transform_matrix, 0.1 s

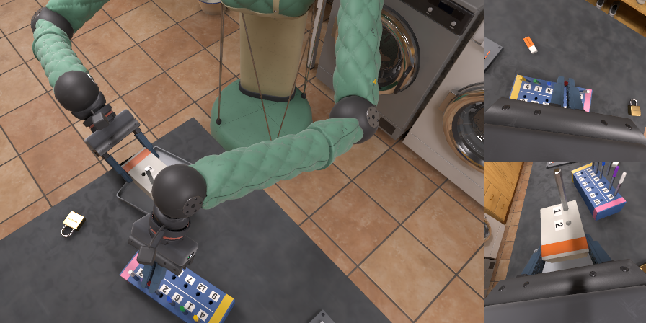R 814 -148 116, 36 67 -65, 88 -47 0, 70. L 1060 -26 149, 58 -19 -79, -32 -95 0, 7. Camera 1178 176 869, -49 -12 -86, -23 97 0
right matrix: 0.304 0.881 0.362 0.814 0.569 -0.473 0.673 -0.148 0.764 0.002 -0.645 0.116; gripper: 0.070
left matrix: 0.746 -0.319 0.585 1.060 -0.253 -0.948 -0.194 -0.026 0.616 -0.003 -0.788 0.149; gripper: 0.007

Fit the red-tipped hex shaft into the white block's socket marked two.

right matrix: 0.302 0.881 0.364 0.813 0.566 -0.473 0.675 -0.148 0.767 0.002 -0.642 0.116; gripper: 0.060
left matrix: 0.737 -0.352 0.577 1.050 -0.280 -0.936 -0.213 -0.030 0.615 -0.004 -0.789 0.203; gripper: 0.000
